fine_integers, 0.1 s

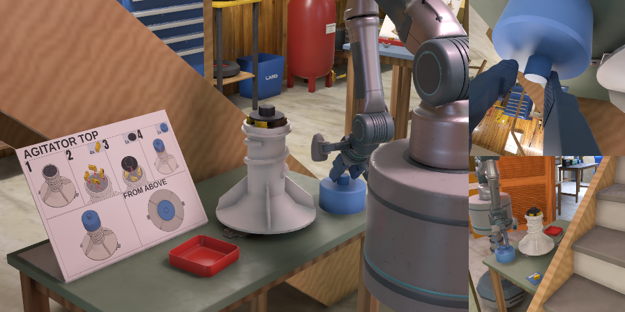R 488 -94 85, 69 -14 -71, 21 98 0, 40. Base. Camera -925 1053 778, 81 -48 -34, -51 -86 0
48849,-9444,8479,2439,23538,-999,3981,0,0,0

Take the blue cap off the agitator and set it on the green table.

48864,-9454,8471,2439,23543,-994,5018,11,0,-1
